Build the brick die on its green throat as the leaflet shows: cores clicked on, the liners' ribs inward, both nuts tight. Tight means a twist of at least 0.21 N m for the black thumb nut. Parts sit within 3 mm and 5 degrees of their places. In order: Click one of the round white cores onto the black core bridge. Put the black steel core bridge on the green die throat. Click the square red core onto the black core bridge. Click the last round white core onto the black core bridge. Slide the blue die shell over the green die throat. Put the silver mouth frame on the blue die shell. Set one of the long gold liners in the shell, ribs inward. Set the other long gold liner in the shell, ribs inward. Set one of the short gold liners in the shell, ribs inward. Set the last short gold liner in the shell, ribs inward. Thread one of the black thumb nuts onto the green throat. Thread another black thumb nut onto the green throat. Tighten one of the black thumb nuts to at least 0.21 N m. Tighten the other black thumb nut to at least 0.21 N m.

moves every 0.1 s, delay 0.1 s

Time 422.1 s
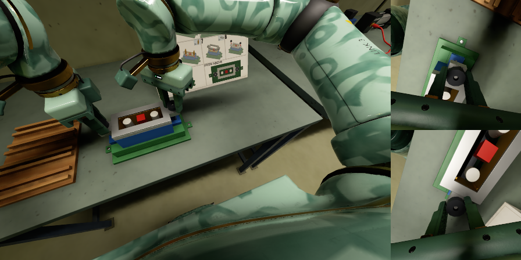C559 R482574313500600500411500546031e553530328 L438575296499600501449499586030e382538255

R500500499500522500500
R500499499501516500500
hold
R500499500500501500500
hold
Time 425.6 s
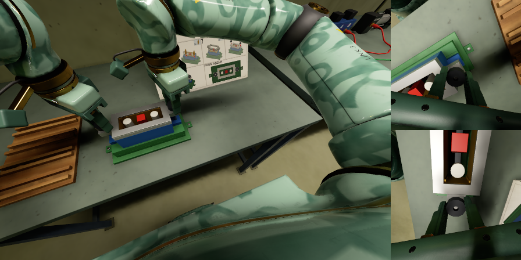C559 R482574313500600500439500579031e552534328 L438575296500600500408500540029e381531253

hold
R500500500500513500500 L502500500500513500500
R500500500500523500500 L502500500500524500500
R500500500500517500500 L501500499500519500500
hold
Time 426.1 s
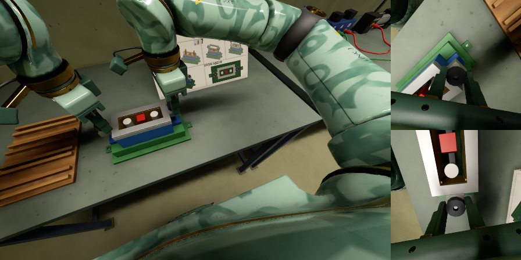C559 R482574313500600499456500590032e552535328 L438575296499600500419499558031e382533254

R500499500501502500500
hold
hold
R500499500500513500500 L501500499500513499500
R500499500500523500500 L501500499500524499500
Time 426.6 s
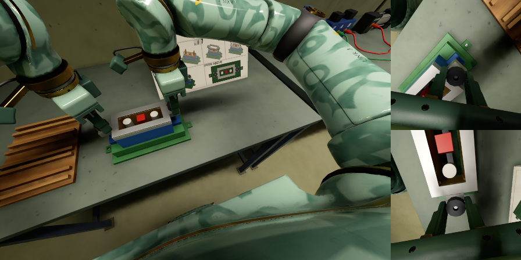C559 R482574313500600500461500592032e552536328 L438575296499600500421499562031e382534254

R499500500500517500500 L501500499500518500500
hold
R500500500
hold
R500500500500502500500 L501500499499503500500
